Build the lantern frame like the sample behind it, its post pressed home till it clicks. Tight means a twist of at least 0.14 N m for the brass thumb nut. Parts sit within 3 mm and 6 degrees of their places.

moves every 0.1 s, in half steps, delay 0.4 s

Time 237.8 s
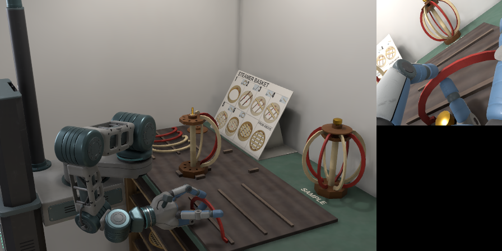C520 R511670545589499546507599489012t500484658i609500650m500516658r391500649e434611515

Rt500498500i508500493r492500493
Ri505500495m500505501r494500495
Rm500506501r497500498
R499500498498500510500i502500498m500507501r498500499
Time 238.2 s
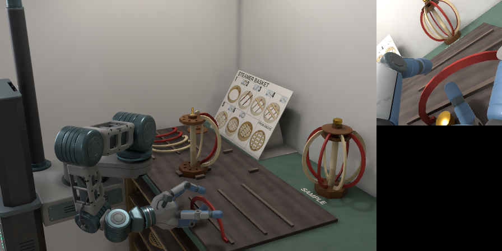C520 R511669545589499546507599488036t500471658i618500643m500525657r382500643e434611515

R497496497493500523500m500507501r499500499
R494492499485502540500m500506501
R496486501479502555500m500500499
R497484503473504562500m500498500
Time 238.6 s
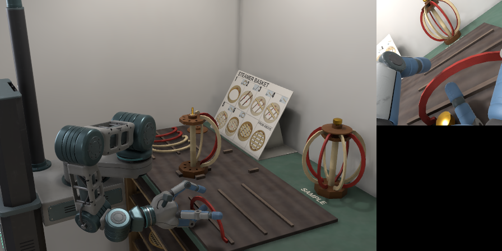C520 R511669545589502546504599488038t500471658i623500639m500528657r377500639e434609516

R499486506471506561500e578372660
R499488512470506557500m500498500e570400676
R502488517469506552500e556426671
R504492511475506537500
